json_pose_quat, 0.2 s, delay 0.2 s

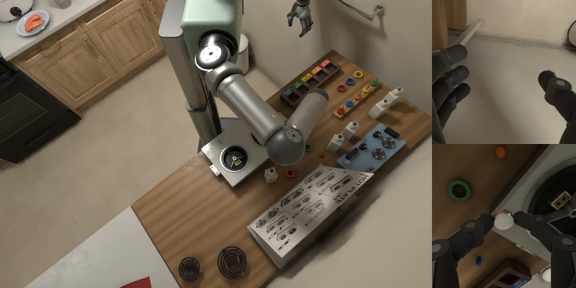R 382 -267 145, -5 1 -100, -100 4 5, 19, tips 0 -20 144, 23 92 135, 0 17 147, -23 93 135. L 393 343 185, 0 0 -100, -75 66 0, 73, tips 0 46 145, 23 -45 147, 0 -45 147, -23 -45 147. Base. Camera 226 -770 1204, -17 38 -91, 98 12 -13
{"right": {"position": [0.382, -0.267, 0.145], "rotation": [0.015, 0.692, -0.722, -0.024], "gripper": 0.019, "thumb": [0.000, -0.020, 0.144], "index": [0.023, 0.092, 0.135], "middle": [0.000, 0.017, 0.147], "ring": [-0.023, 0.093, 0.135]}, "left": {"position": [0.393, 0.343, 0.185], "rotation": [0.000, 0.410, -0.912, -0.001], "gripper": 0.073, "thumb": [0.000, 0.046, 0.145], "index": [0.023, -0.045, 0.147], "middle": [0.000, -0.045, 0.147], "ring": [-0.023, -0.045, 0.147]}, "base": [0.000, 0.000, 0.000]}

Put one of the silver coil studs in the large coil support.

{"right": {"position": [0.291, -0.229, 0.130], "rotation": [0.017, 0.870, -0.490, -0.056], "gripper": 0.004, "thumb": [0.000, -0.017, 0.144], "middle": [0.000, 0.012, 0.145]}, "left": {"gripper": 0.074, "thumb": [0.000, 0.047, 0.145]}}
